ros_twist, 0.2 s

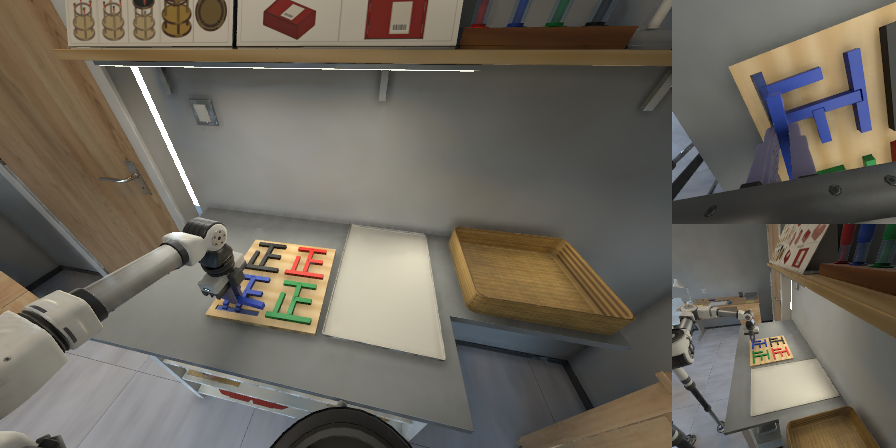R 603 299 67, 1 0 -100, 97 -23 1, 13. Base. Head 3 38. Camera 256 5 601, 79 4 -62, 5 -100 0

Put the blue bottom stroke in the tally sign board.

twist: {linear: {x: -0.042, y: 0.080, z: -0.028}, angular: {x: -0.01, y: -0.02, z: 0.36}}
gripper: {position: 0.000}
cmd_vel: {linear: {x: 0.000, y: 0.000}, angular: {z: 0.00}}
head: {pan: 0.00, tilt: 0.00}
